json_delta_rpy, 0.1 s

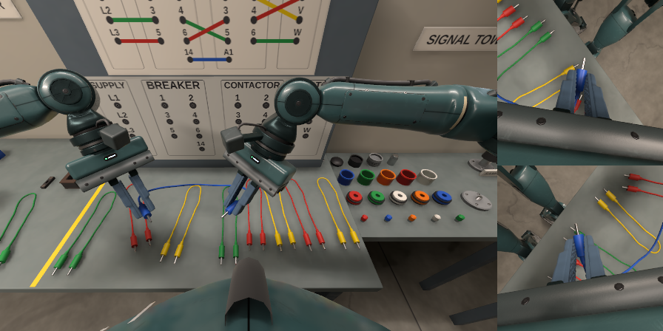R 330 26 180, -27 45 -85, 65 73 18, 12. L 324 196 177, -37 -33 -87, -66 75 0, 12. Base. Head 0 44. Camera 111 0 491, 72 0 -69, 0 -100 0

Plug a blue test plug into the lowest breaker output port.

{"right": {"position": {"x": 2.5, "y": -0.9, "z": 4.9}, "rotation": {"roll": -1.0, "pitch": 1.5, "yaw": -7.8}, "grip": 0.00}, "left": {"position": {"x": 1.7, "y": -0.9, "z": 4.8}, "rotation": {"roll": 0.1, "pitch": -0.1, "yaw": 8.1}, "grip": 0.00}}
